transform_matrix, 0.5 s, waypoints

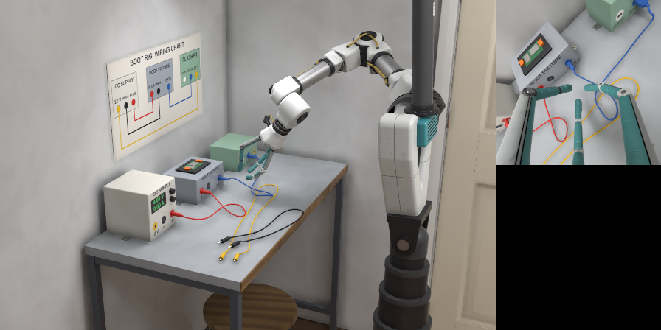R 594 -190 87, 59 -1 -81, -76 -35 -55, 29, tips 0 -21 200, 18 10 199, -18 11 200. Base. Camera -356 1669 914, 42 -83 -36, -89 -45 -1
matrix: 0.282 -0.760 0.585 0.594 -0.935 -0.353 -0.007 -0.190 0.212 -0.546 -0.811 0.087; gripper: 0.029; thumb: 0.000 -0.021 0.200; index: 0.018 0.010 0.199; middle: -0.018 0.011 0.200
base: 0.000 0.000 0.000

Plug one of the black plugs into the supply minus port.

matrix: 0.764 -0.363 0.533 0.566 -0.495 -0.860 0.122 -0.098 0.414 -0.357 -0.837 0.086; index: 0.019 0.011 0.200; middle: -0.019 0.010 0.200
